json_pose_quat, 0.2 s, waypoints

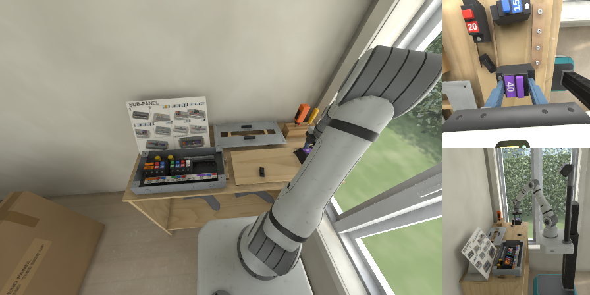R 432 -334 120, -1 0 -100, -100 -5 1, 46. Base. Head -5 49. Camera 1 143 694, 65 -6 -76, -9 -100 0
{"arm": {"position": [0.432, -0.334, 0.120], "rotation": [0.001, 0.723, -0.690, -0.004], "gripper": 0.046}, "base": [0.000, 0.000, 0.000], "head": [-0.086, 0.856]}

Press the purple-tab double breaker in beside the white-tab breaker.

{"arm": {"position": [0.433, -0.288, 0.151], "rotation": [0.001, 0.624, -0.782, -0.005], "gripper": 0.033}}
